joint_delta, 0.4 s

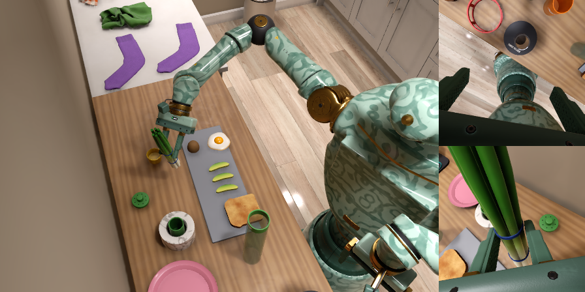R joints 35 106 -42 103 -53 40 -59, 472 -490 235, 65 36 -67, 47 -88 -2, 34. L joints 144 34 -108 110 161 -105 102, 391 132 364, 0 0 -100, 0 -100 0, 110. Torso joints 319. Base. Camera 799 119 1196, -39 -44 -81, -76 65 1

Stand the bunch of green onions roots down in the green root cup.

R565296550377460707254498
